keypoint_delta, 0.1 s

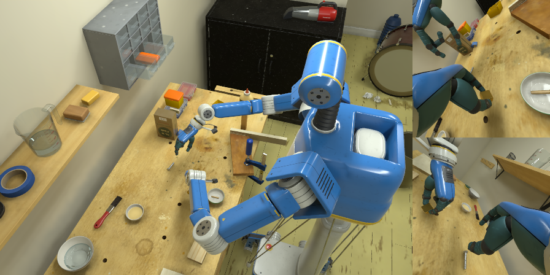R -146 1261 1037, -24 95 -19, -76 -31 -58, 32, tips 15 14 124, 15 79 125, 6 44 74. L -99 1350 890, -4 100 -6, 34 -5 -94, 11, tips 15 -27 124, 15 -62 125, 7 -44 63. Base. Camera 1436, -2 75 67, 100 2 0

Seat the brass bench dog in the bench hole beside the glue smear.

R500500500t500500500i500500500m500500500 L474499489527499520531499497t502482495i503516494m500500500 B500500500
